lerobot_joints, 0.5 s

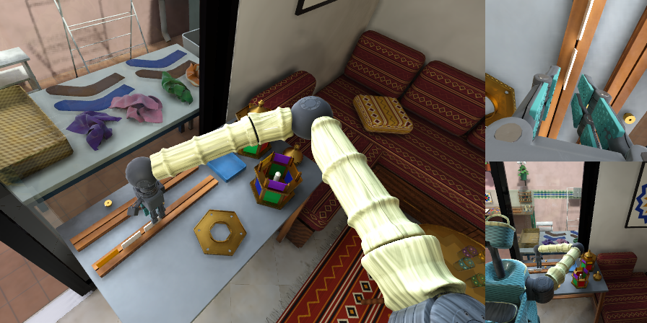R joints 89 30 71 98 -94 -71 -29, 734 -46 105, 0 -1 -100, 99 14 -1, 29. Torso joints 766. Base. Camera 278 83 948, 42 -48 -77, -63 -76 13
{"j1.pos": 89.2, "j2.pos": 30.1, "j3.pos": 71.0, "j4.pos": 98.2, "j5.pos": -93.6, "j6.pos": -71.4, "j7.pos": -29.4, "grip.pos": 26, "t1.pos": 766.3, "forward.pos": 0.0, "left.pos": 0.0, "turn_left.pos": 0.0}

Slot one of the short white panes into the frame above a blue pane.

{"j1.pos": 88.8, "j2.pos": 28.6, "j3.pos": 70.4, "j4.pos": 97.1, "j5.pos": -93.8, "j6.pos": -70.5, "j7.pos": -28.8, "grip.pos": 26, "t1.pos": 760.7, "forward.pos": 0.0, "left.pos": 0.0, "turn_left.pos": 0.0}
